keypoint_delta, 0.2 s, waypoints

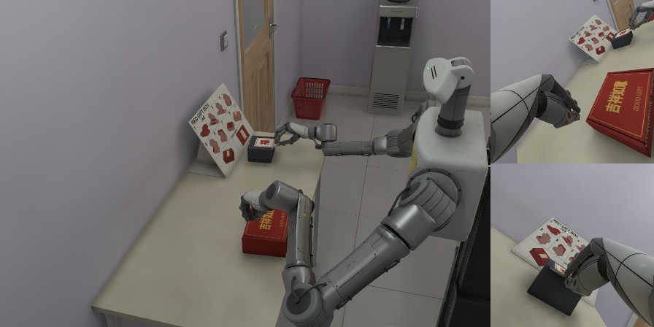R 100 1128 1882, -73 67 15, -65 -74 14, 1, tips 17 41 133, 25 58 135, 7 59 135, -11 55 132. L -16 1021 1226, -13 98 16, 62 20 -76, 0, tips 18 -45 134, 25 -56 136, 6 -54 135, -11 -56 131. Base. Camera 2064, -3 55 83, 100 5 0

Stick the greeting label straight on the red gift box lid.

R498487500498498500504505499t500506498i499495498m500497498r500496499 L499500500504501497498500504t501497499i500502499m500500499r500499500 B500500500
